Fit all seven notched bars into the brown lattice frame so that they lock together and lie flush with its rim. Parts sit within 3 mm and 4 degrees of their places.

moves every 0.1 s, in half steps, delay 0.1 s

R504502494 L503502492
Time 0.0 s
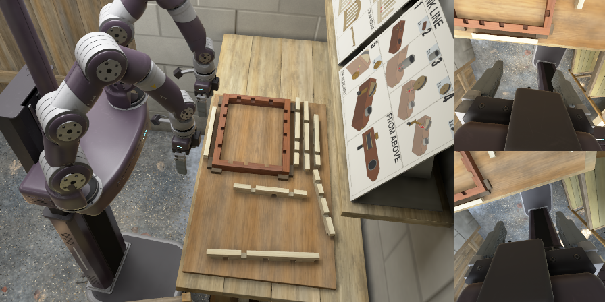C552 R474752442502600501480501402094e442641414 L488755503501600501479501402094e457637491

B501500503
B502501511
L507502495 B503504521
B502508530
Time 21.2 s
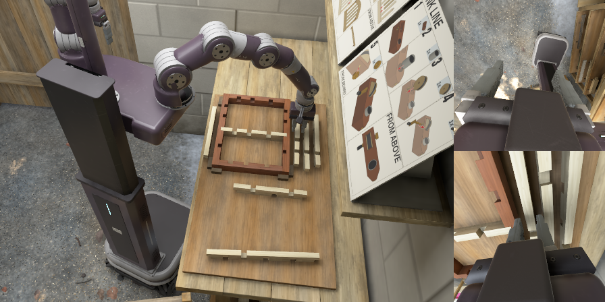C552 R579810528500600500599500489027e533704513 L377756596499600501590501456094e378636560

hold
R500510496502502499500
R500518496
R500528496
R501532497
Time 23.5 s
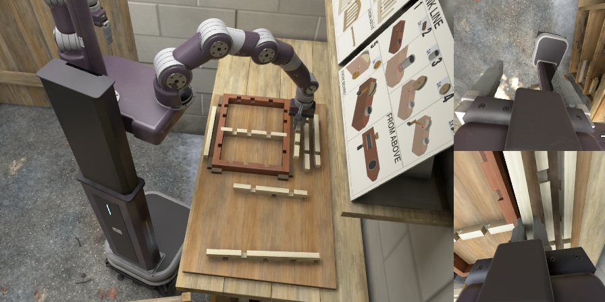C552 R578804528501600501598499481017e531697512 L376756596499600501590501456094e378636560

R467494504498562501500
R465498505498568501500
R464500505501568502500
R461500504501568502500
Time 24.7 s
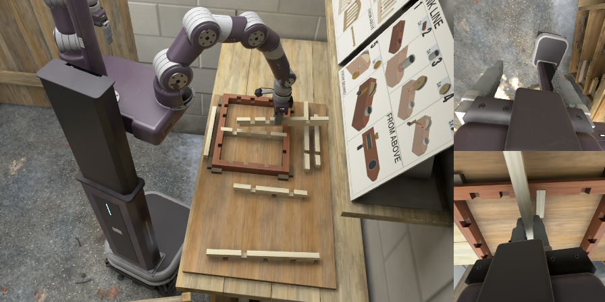C552 R555802532500600499492499400017e521687516 L377756596499600501590501456094e378637560

R463500503501568502500
R463498503500568500500
R463500503500570500500
R464500505500570500500
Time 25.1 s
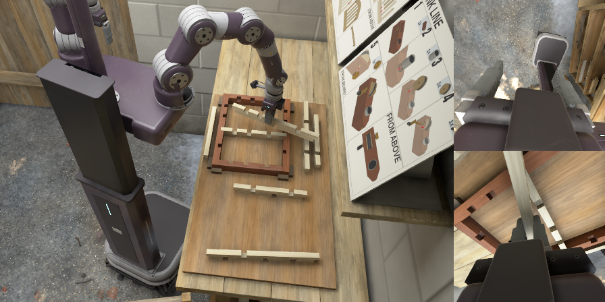C552 R547802533500600500445500416017e518684518 L377756596499600501590501456094e378637560

R463500503501568502500
R465498503502568499500
R463500503500570500500
R464500505500570500500
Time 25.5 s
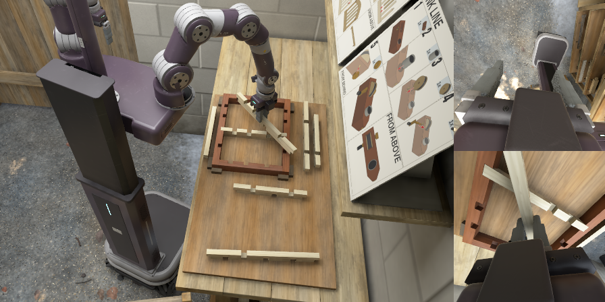C552 R539802534500600500411500454017e515682520 L377756596499600501590501456094e378637560

R465508505500566500500
R467518502500562500500
R473524502500552500500
R483520500500534500500
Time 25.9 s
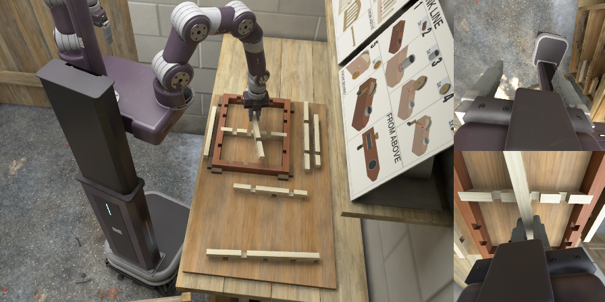C552 R532805536500600500400500499017e513683522 L376756596499600501590501456094e378637560

R491512499500516500500
hold
hold
hold
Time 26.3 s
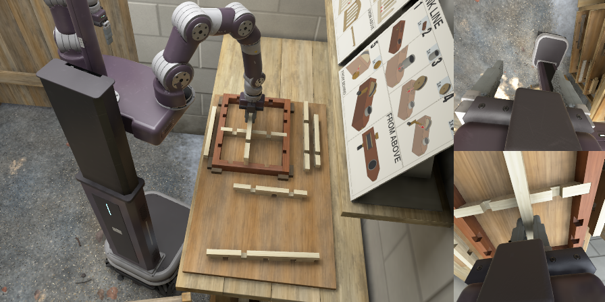C552 R530807536500600500401500510017e512684523 L377756596499600501590501456094e378637560

R501506497502500499500
R504512499
R503516497
R503516497
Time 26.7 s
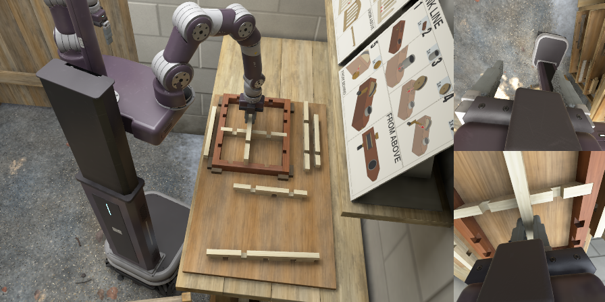C552 R530809536500600501401500510017e513686523 L377756596499600501590501456094e378637560

R499518498
R499518498
R501518497
R501516497
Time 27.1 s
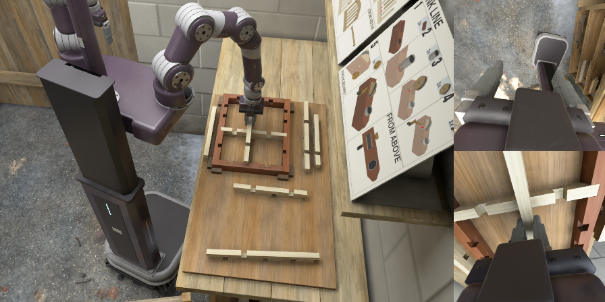C552 R530813536500600501401500510017e514690524 L377756596499600501590501456094e378637560

R501518497
R500520496
R499524498
R499522498
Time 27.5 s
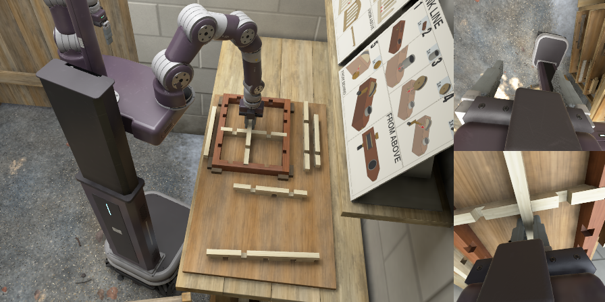C552 R530817536501600501401501510017e515694525 L377756596499600501590501456094e378637560

hold
R499506496
hold
hold
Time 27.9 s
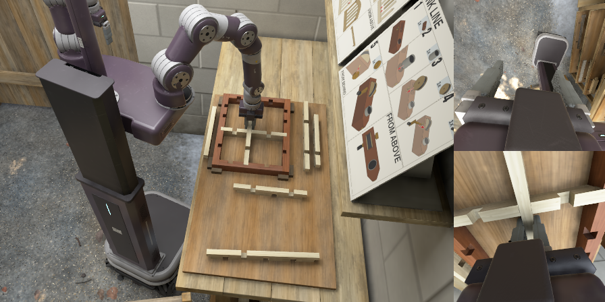C552 R530818536501600501401501510017e515695525 L376756596499600501590501456094e378637560

R499506496500502500511
hold
R501504497
hold
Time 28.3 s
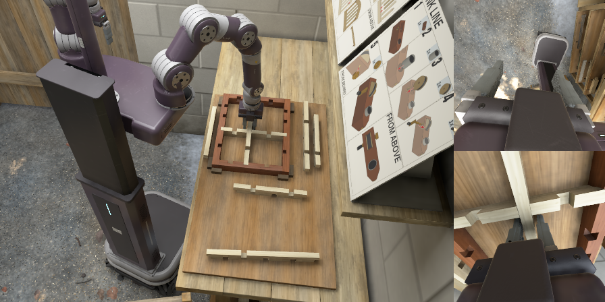C552 R530819536501600500401501511028e515695525 L377756597499600501590501456094e378637560

R500494496
R500486496
R502468495
R507442491501504502500
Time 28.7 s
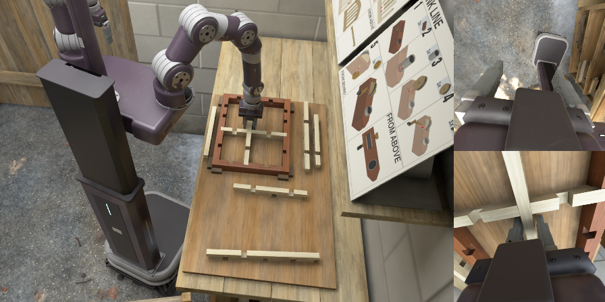C552 R530816536501600500401501511028e515692524 L377756596499600501590501456094e378637560

R518432468501518502500e488442468
R533440434500538500500
R542460403500556500500
R546482384501568502500
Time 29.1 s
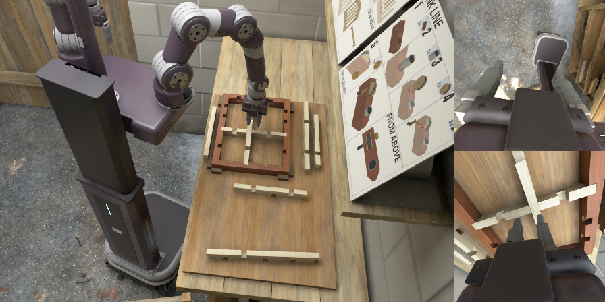C552 R536804525501600501406501534028e515682514 L376756596499600501590501456094e378637560

R541496377499572503500
R535500373498572501500
R526502372498572501500
R519502369498574501500
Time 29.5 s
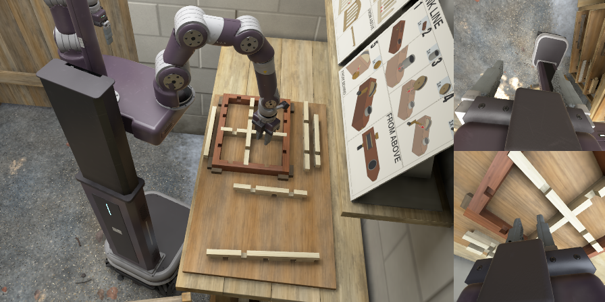C552 R543803500500600502435499576028e519681496 L377756597499600501590501456094e378637560

R510504368496574501500
R502506369496572501500
R494516372498570501500
R488532374498568501500
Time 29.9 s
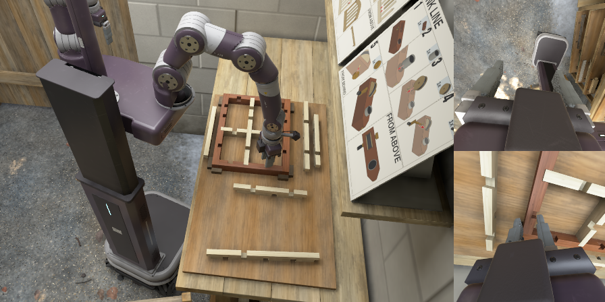C552 R544804474500600502481498598028e520683478 L376756596499600501590501456094e378637560

R486540396496556501500
R490532429496538501500
R495520464498520501500
R498510484
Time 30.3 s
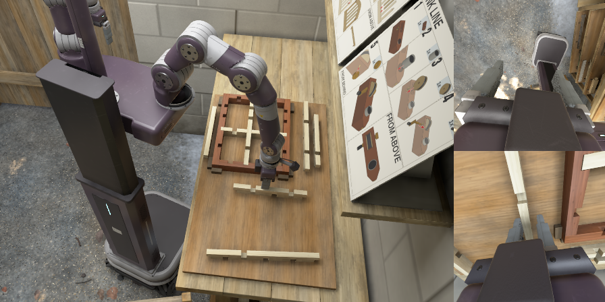C552 R542810459500600501510499599028e519689467 L377756596499600501590501456094e378637560

hold
hold
hold
R504508494497500499500
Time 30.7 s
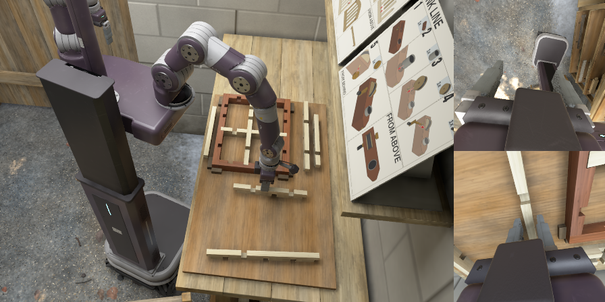C552 R542811458500600501510499599028e519690467 L377756596499600501590501456094e378637560

R507516491
R505526492497500499500
R502532495
R501530497
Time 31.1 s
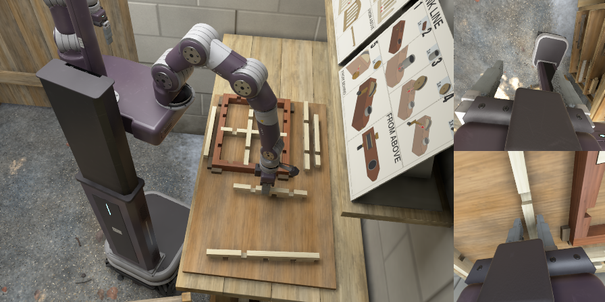C552 R542815457500600499511501599028e520694466 L377756596499600501590501456094e378637560

R501522497
R501512497
hold
hold
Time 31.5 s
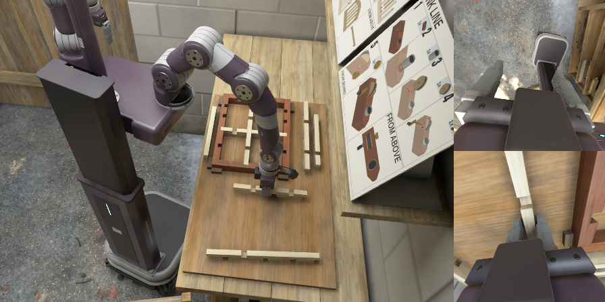C552 R542818457501600499510501599028e521696466 L377756596499600501590501456094e378637560

hold
R501502497500500500472
hold
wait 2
R501498497
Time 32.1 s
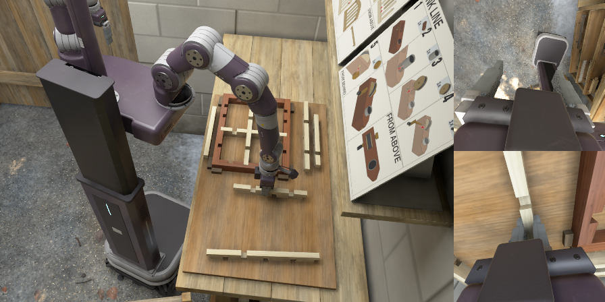C552 R542818458501600499510501599017e521696466 L377756596499600501590501456094e378637560

R501490497
R501470497
R501444497
R501432502500496500500
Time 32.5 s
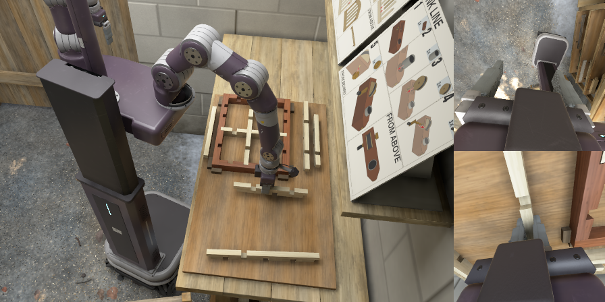C552 R543812458501600499510501599017e519691467 L377756596499600501590501456094e378637560

R503438514503486501500
R506458532503468501500
R508480555501450502500
R507494570501438502500
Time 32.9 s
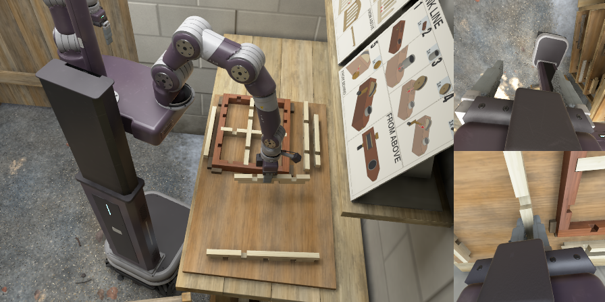C552 R543802464501600499490501599017e518682473 L376756596499600501590501456094e378637560

R508500576503432501500
R506502577503430501500e502496557
R506500577503430501500e499498558 Le497502510
R506500577502428499500
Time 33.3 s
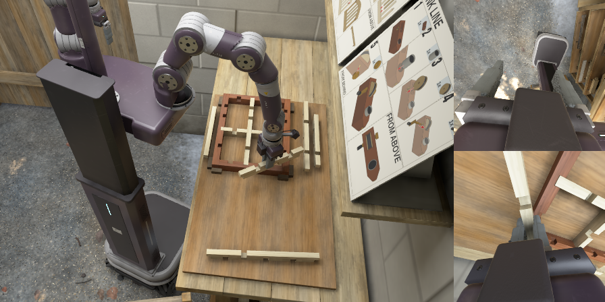C552 R544802481500600499443501582017e519681484 L377756596499600501590501456094e378637560

R506500579502430499500
R503502580503430501500
R504500578503430501500
R502502578503428501500
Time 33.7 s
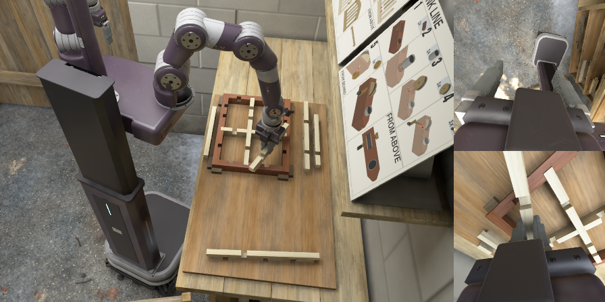C552 R545802498501600499410501544017e520681495 L377756596499600501590501456094e378636560

R501502577503430501500
R502500578503430501500
R502500578503430501500
R501500577503430501500
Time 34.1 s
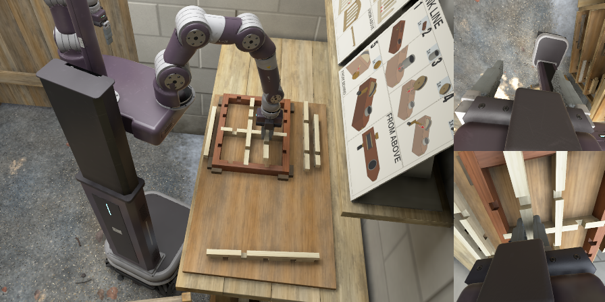C552 R545802514500600499400500495017e519681506 L377756596499600501590501456094e378636560

R499500577503430501500
R500500579502430499500
R500500579502428499500
R498500578503428501500
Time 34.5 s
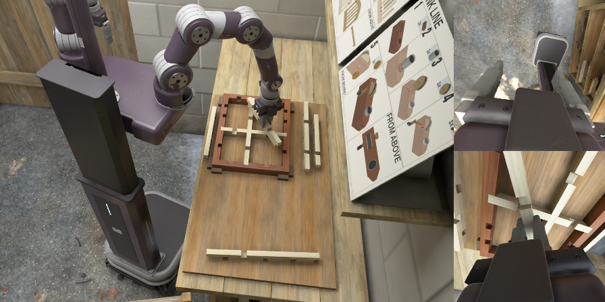C552 R544802531501600499415500447017e518683517 L377756596499600501590501456094e378636560

R498500578503430501500
R498500578503430501500
R498500578502430499500
R497508576502432499500
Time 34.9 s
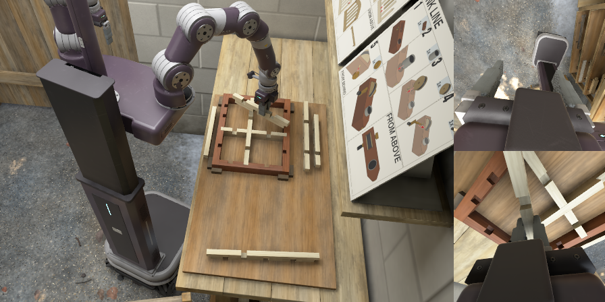C552 R544802547501600500451500413017e515685527 L377756596499600501590501456094e378636560

R495518572503434501500
R496522557503446501500
R496520536502466499500
R498514518502482499500
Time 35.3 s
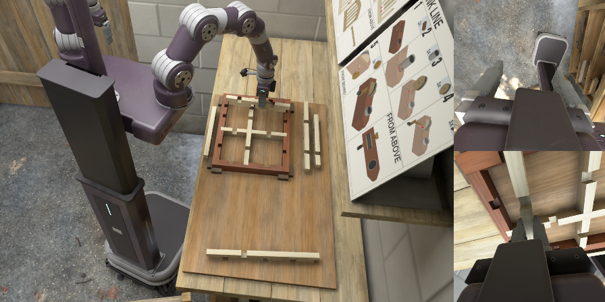C552 R543806560501600500486500401017e514690534 L377756597499600501590501456094e378636560

hold
hold
hold
hold
R498506494
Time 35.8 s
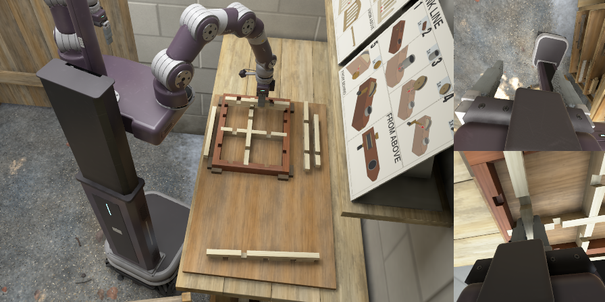C552 R542807561501600501490501401017e514691535 L376756596499600501590501456094e378636560

R495512493499500503500
R498516494
R500518496
R501518497502500499500
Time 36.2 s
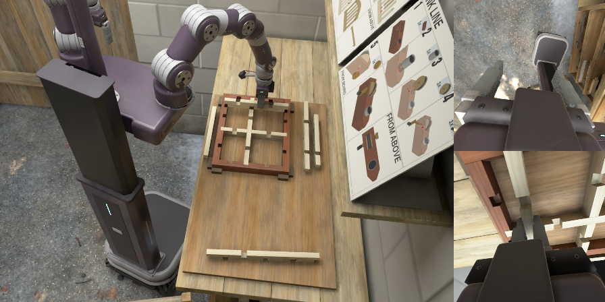C552 R542809560500600500490500401017e515694535 L377756596499600501590501456094e378636560

R499518498
R499518498
R501516497
R501518497
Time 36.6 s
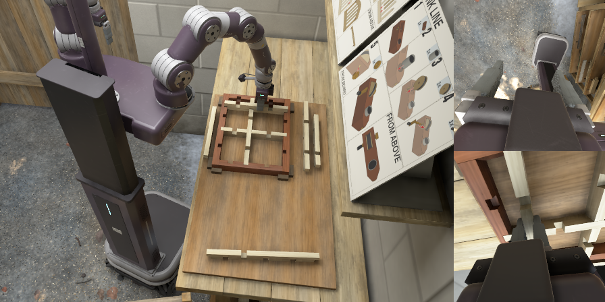C552 R542813560500600500489500401017e515697536 L377756596499600501590501456094e378636560

R500520496
R500522496
R500520496
R500512496
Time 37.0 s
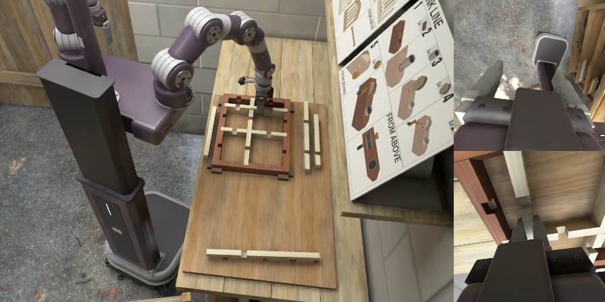C552 R542818560500600501490501401017e516701536 L377756596499600501590501456094e378636560

hold
hold
hold
R499506496498500501511
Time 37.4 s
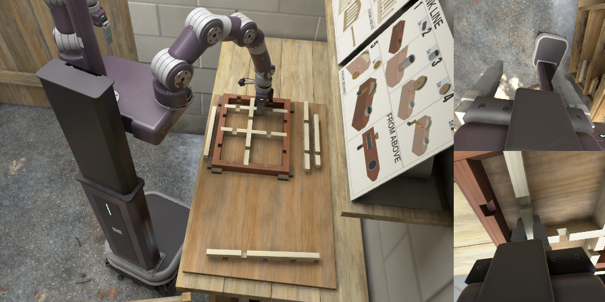C552 R542818560500600501490501401017e516701536 L376756596499600501590501456094e378636560

hold
R501502497
hold
R501494497
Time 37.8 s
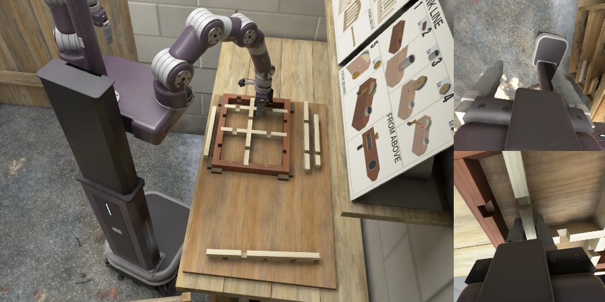C552 R542819560500600500490500401028e516702536 L377756597499600501590501456094e378636560

R500488496
R503468497
R507444495500496500500
R522432485500480500500
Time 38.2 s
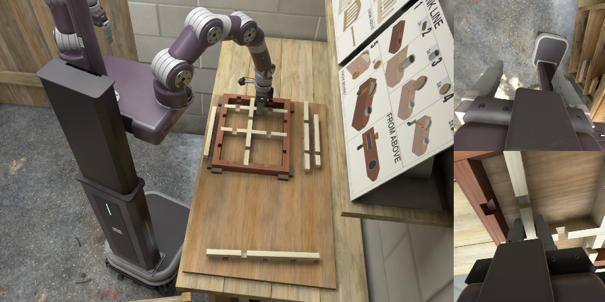C552 R542814560500600500490500401028e515696535 L377756596499600501590501456094e378636560

R546438470500456500500
R567458457501434502500e521486466 Le500504511
R583480449501420502500
R591494446500414500500
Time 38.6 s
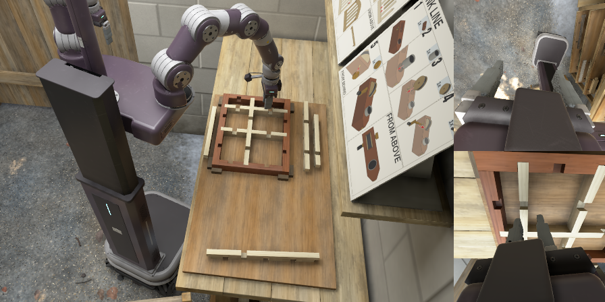C552 R552803554500600501525501403028e520691528 L376756596499600501590501456094e378636560

R592500444498412501500
R592504444500412500500
R592506444499410498500
R590516444499412498500
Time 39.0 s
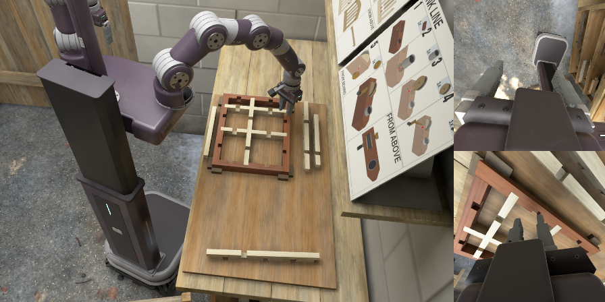C552 R571803543499600501577501436028e529698520 L377756597499600501590501456094e378636560

R585532446499418498500
R567538457501436497500
R545532472501458497500
R524518484501478497500
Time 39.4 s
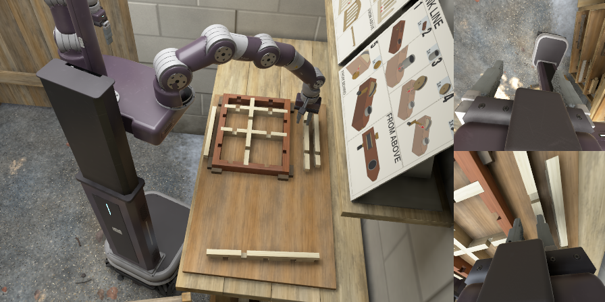C552 R587809534500600501599500484028e535711515 L377756596499600501590501456094e378636560

hold
hold
hold
R501502497
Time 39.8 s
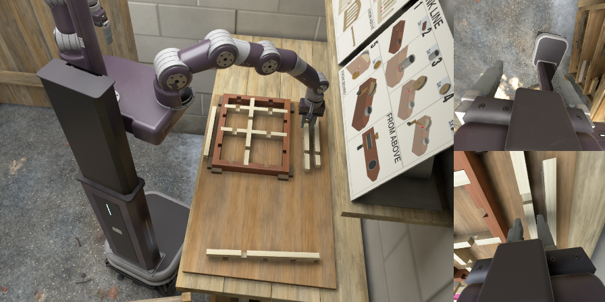C552 R588810533501600501600500490028e535712514 L376756596499600501590501456094e378636560

R501508497
R503514497499500498500
R503522497
R503530497
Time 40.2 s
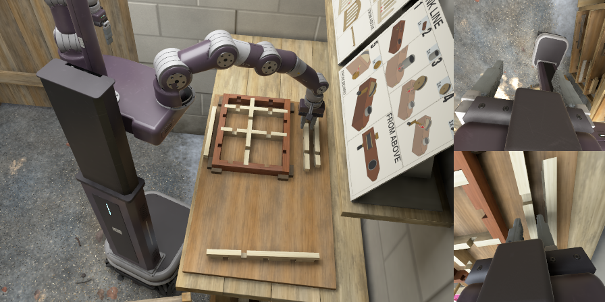C552 R589812533501600500599499490028e535715515 L377756596499600501590501456094e378636560

R501534497
R501526497
R499516498
hold
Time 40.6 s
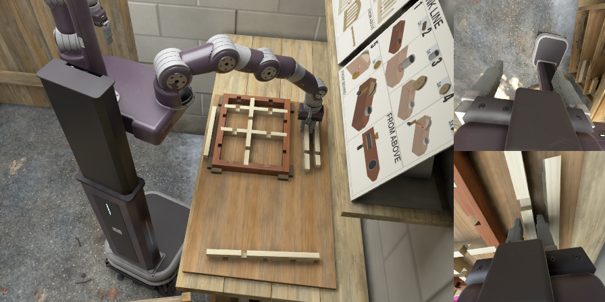C552 R589818533501600500599499490028e535720515 L377756596499600501590501456094e378636560

hold
R501500497
hold
hold
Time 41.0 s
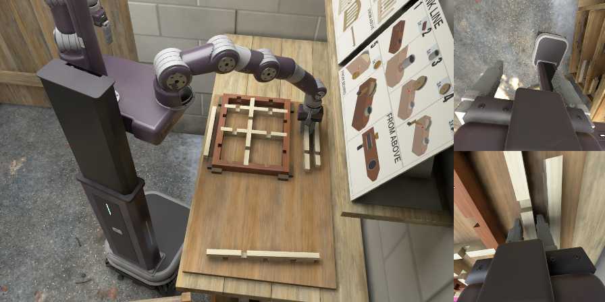C552 R589818533501600500599499490028e535721515 L376756596499600501590501456094e378636560

R501500497500500500472
hold
hold
hold
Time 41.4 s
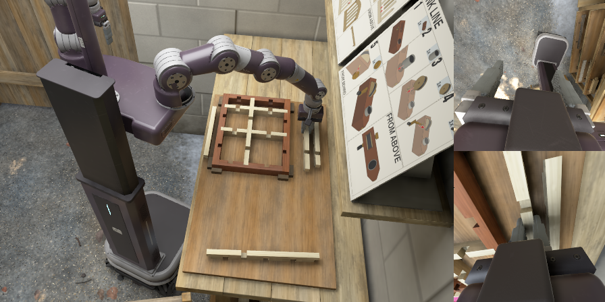C552 R589818533502600500599499490017e535721515 L377756596499600501590501456094e378636560

R499496498
R499490498
R501474497
R501450497
